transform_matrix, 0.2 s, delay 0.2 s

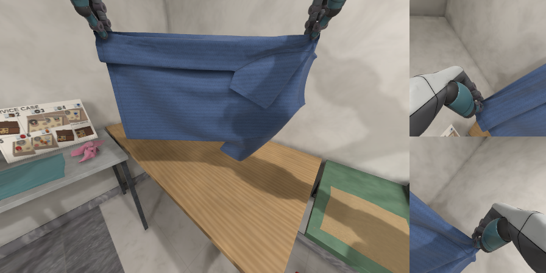R 758 -316 579, 57 -9 -82, 82 8 57, 0, tips 21 47 154, 30 63 155, 6 61 155. L 747 285 577, 57 0 -82, -82 -1 -57, 0, tips 22 -46 153, 30 -64 155, 6 -61 153. Base. Head 0 28. Camera 266 0 489, 88 0 -47, 0 -100 0
right matrix: -0.016 0.821 0.571 0.758 0.992 0.084 -0.093 -0.316 -0.124 0.565 -0.815 0.579; gripper: 0.000; thumb: 0.021 0.047 0.154; index: 0.030 0.063 0.155; middle: 0.006 0.061 0.155
left matrix: 0.013 -0.823 0.569 0.747 -1.000 -0.012 0.004 0.285 0.003 -0.569 -0.823 0.577; gripper: 0.000; thumb: 0.022 -0.046 0.153; index: 0.030 -0.064 0.155; middle: 0.006 -0.061 0.153
base: 0.000 0.000 0.000
head: -0.001 0.488

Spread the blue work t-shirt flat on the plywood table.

right matrix: -0.014 0.821 0.571 0.758 0.992 0.083 -0.094 -0.315 -0.124 0.565 -0.816 0.579; thumb: 0.023 0.065 0.148; index: 0.029 0.052 0.151; middle: 0.007 0.055 0.152
left matrix: 0.012 -0.822 0.569 0.746 -1.000 -0.012 0.005 0.285 0.003 -0.569 -0.822 0.578; thumb: 0.025 -0.076 0.141; index: 0.029 -0.041 0.145; middle: 0.007 -0.054 0.149
base: 0.004 0.013 -0.016
